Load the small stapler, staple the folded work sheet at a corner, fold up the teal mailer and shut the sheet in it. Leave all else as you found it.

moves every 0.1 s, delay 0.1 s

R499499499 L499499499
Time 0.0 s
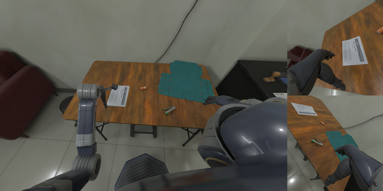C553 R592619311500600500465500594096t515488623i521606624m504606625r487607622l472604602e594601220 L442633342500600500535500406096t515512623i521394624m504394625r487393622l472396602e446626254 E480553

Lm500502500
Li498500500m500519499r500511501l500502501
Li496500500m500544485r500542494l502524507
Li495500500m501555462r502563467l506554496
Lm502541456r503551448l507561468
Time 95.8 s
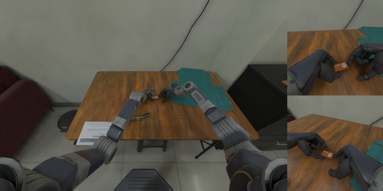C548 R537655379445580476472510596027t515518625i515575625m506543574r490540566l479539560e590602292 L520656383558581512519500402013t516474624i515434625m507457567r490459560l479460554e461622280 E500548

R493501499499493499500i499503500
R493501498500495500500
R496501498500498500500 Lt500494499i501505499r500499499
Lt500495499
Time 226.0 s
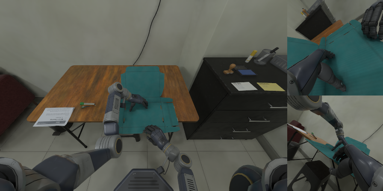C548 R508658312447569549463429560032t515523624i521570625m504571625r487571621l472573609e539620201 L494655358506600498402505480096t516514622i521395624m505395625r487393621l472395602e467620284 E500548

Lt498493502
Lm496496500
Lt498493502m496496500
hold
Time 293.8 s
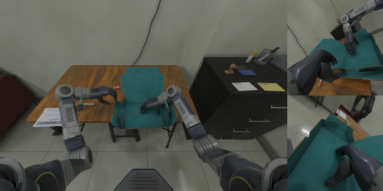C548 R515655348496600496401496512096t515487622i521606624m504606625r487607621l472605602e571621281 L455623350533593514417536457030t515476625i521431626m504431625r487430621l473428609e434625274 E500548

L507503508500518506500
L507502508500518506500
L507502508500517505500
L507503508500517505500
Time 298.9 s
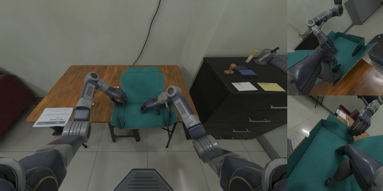C548 R515655348496600496401496512096t515487622i521606624m504606626r487607621l472605602e571621281 L463642357518598496404519520028t515475625i521432626m504431625r487430621l473428609e433609295 E500548

Rm499496501 Lt500494500i500507500m500505500r500505500l500505500
Lt500495500i500507500m500505500r500505500l500505500
Lt500495500i500507500m500505500r500505500l500506500
Lt500495500i500507500m500506500r500505500l500506500
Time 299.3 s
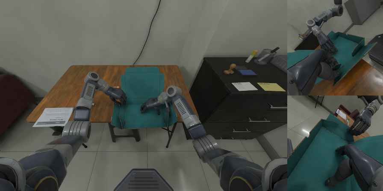C548 R515655348496600496401496512096t515487622i521606624m504606625r487607621l472605602e571621281 L463642357518598496404519520013t515468625i521441626m504438626r487437621l472436609e433609295 E500548

Lt500495500i500507500m500506500r500505500l500506500
Lt500495500m500506500r500505500l500506500
Lt500495500m500506500r500505500l500506500
Lt500498499i500504499m500501499r500507500l500507500
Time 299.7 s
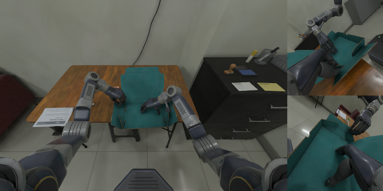C548 R515655348496600496401496512096t515487622i521606624m504606625r487607621l472605602e571621281 L463642357518598496404519520001t515463625i521447626m504445626r487443622l472443610e433609295 E500548

Lt501487495i500509496m500502498r500509500l500507500
Lt502477490i499515494m500504497
Lt504471486i498517492m500506496r501505498
Li498516493m500505498r502507497
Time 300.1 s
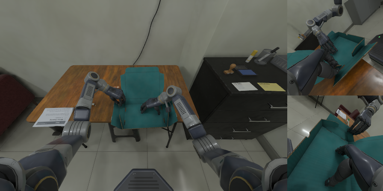C548 R515655348496600496401496512096t515488622i521606624m504606625r487607621l472605602e571621281 L463642357518598496404519520000t515462624i522449626m504448624r487449623l472451610e432609295 E500548

Li497517493m500505498
Lr501506497
Rm499496500 Lt504473488i500518492
Lt504472487
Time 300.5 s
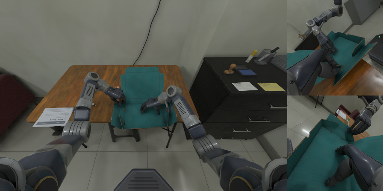C548 R515655348496600496401496512096t515488622i521606624m504606625r487607621l472605602e571621281 L463642357518598496404519520000t515462624i521450626m504448624r487449622l472451610e433609295 E500548

hold
hold
hold
Rm500495502
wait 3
L504500499501495502500
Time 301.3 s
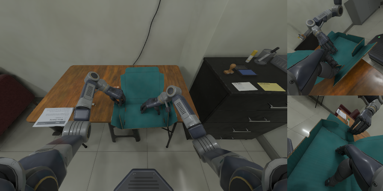C548 R515655348496600496401497512096t515488622i521606624m504607625r487607621l472605602e571621281 L463642357518598496404519520000t515461624i520449626m504448624r487449622l472451610e433609295 E500548

Rm499495502 L508500498503491505500
L510501497504489508500
L512501497504487510500
L514501498505485510500
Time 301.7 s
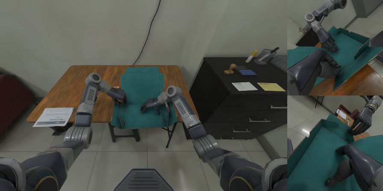C548 R515655348496600496401496512096t515488622i521606624m504606625r487607621l472605602e571621281 L467642357509600503401509508000t515461624i520449626m504448624r487449622l472451610e434614290 E500548

L514501498505485510500
L513504497504485509500
L513508496503484507500i499516493r502507496
L512510496503484505500
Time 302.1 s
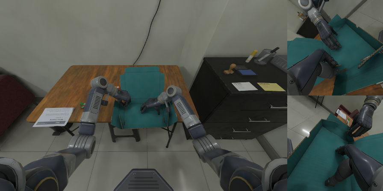C548 R515655348496600496401496512096t515488622i521606624m504607625r487607621l472605602e571621281 L473643355492599510402494482000t515461624i520450626m504448624r487448622l472451610e438621281 E500548

L511511496503484505500
Rm500495501 L509513496503485503500r501505497
L508514497502486500500
L506516497502487498500
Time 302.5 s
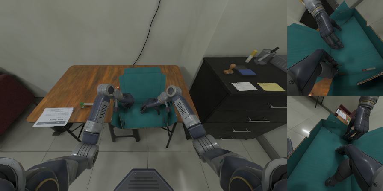C548 R515655348496600496401496512096t514488622i521606624m504607625r487607621l472605602e571621282 L477647354486598512408491463000t515461624i520449626m504448624r488449621l472451610e440625276 E500548

L504517497503488497500t504473488r500503498
L502517497503490495500
L501515498502493495500
L500511499501496497500r500502499l501501499
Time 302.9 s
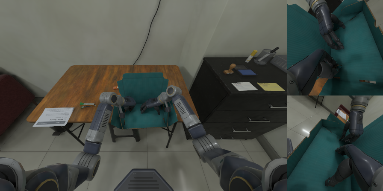C548 R515655348496600496401496512096t514488622i521606624m504607625r487607621l472605602e571621282 L480653353489598516415499447000t515461624i520449626m504448624r488449620l472451610e443630266 E500548

hold
Rm500494501 L498506500498499499500
hold
hold
Rm500494502
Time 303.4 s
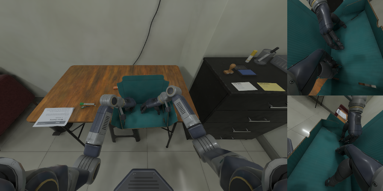C548 R515655348496600496401496512096t515488622i521606624m504607625r487607621l472605602e571621282 L480653353490598517416501446000t515461624i521449626m504448624r488449620l472451609e444630265 E500548

hold
Li499518492r500501500l499501500
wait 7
R500499498t500515503i500491501m500492500r500495500l500496502
R500487498t500521503i500484501m500487500r500488500l500491505
R501476499i500486501r500488500
